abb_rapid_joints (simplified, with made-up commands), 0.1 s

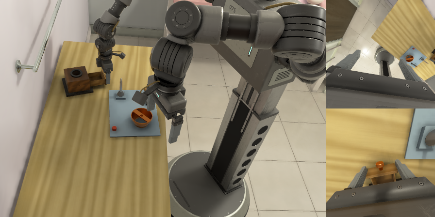R joints 67 56 -120 75 -40 0 -60, 425 -526 38, -1 0 -100, 14 99 0, 80. L joints 133 19 -130 81 -74 43 143, 581 252 553, 0 0 -100, 0 -100 0, 110. Torso joints 885. Base. Camera 921 727 1194, -41 -57 -71, -87 48 11
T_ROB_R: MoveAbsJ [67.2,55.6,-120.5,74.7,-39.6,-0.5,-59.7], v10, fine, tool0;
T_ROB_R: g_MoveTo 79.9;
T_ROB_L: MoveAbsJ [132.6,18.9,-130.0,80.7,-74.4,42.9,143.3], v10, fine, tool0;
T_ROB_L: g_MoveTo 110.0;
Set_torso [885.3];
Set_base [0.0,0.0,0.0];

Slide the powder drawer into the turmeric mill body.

T_ROB_R: MoveAbsJ [67.3,54.3,-120.3,72.1,-39.9,1.0,-60.2], v150, fine, tool0;
T_ROB_R: g_MoveTo 70.1;
T_ROB_L: MoveAbsJ [132.5,18.9,-130.0,80.6,-74.4,43.0,143.2], v10, fine, tool0;
Set_base [0.1,0.0,0.0];
